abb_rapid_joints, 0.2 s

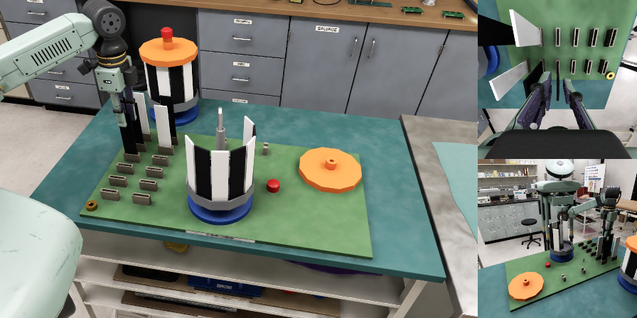R joints -62 112 75 91 67 104 -132, 713 106 159, 0 0 -100, -99 -13 0, 21. Torso joints 602. Base. Camera 43 -368 693, 73 19 -65, 27 -96 3
MoveAbsJ [-62.1,112.1,74.5,90.9,66.9,104.0,-131.9], vmax, fine, tool0;
g_MoveTo 21.0;
Set_torso [602.0];
Set_base [0.0,0.0,0.0];

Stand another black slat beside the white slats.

MoveAbsJ [-62.3,111.7,74.8,91.4,67.1,103.5,-132.1], vmax, fine, tool0;
